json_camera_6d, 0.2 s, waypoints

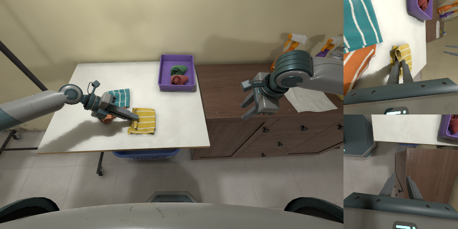R 296 -14 610, 1 37 93, 9 -92 37, 40. L -172 16 694, 75 34 57, 66 -44 -60, 11. Base. Head 0 56. Camera 1444, 0 -56 -83
{"right": {"position": [0.296, -0.014, 0.610], "rotation": [-0.996, -0.079, 0.037, 0.088, -0.924, 0.372], "gripper": 0.040}, "left": {"position": [-0.172, 0.016, 0.694], "rotation": [-0.045, -0.829, 0.557, 0.663, -0.442, -0.604], "gripper": 0.011}, "base": [0.000, 0.000, 0.000], "head": [0.000, 0.977]}

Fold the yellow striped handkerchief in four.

{"right": {"position": [0.296, -0.013, 0.610], "rotation": [-0.996, -0.080, 0.036, 0.088, -0.924, 0.372], "gripper": 0.040}, "left": {"position": [-0.204, 0.013, 0.689], "rotation": [-0.049, -0.830, 0.555, 0.780, -0.379, -0.499], "gripper": 0.013}, "base": [0.000, 0.000, 0.000], "head": [0.003, 0.975]}
